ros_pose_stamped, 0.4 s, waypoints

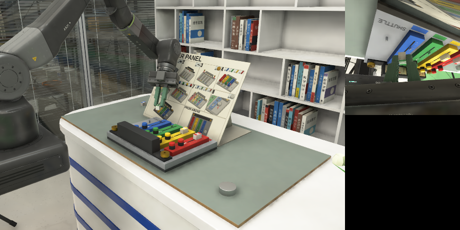R 567 -31 114, -50 -29 -81, 51 -86 0, 13. Base. Camera -120 -880 465, 62 70 -34, 75 -67 -1
pose: {position: {x: 0.5666, y: -0.0313, z: 0.1139}, orientation: {x: 0.919, y: 0.251, z: -0.294, w: 0.080}}
gripper: {position: 0.0132}
base: {forward: 0.0000, left: 0.0000, turn_left: 0.000}

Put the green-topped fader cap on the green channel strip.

pose: {position: {x: 0.5534, y: -0.1066, z: 0.1136}, orientation: {x: 0.951, y: 0.061, z: -0.303, w: 0.022}}
gripper: {position: 0.0003}
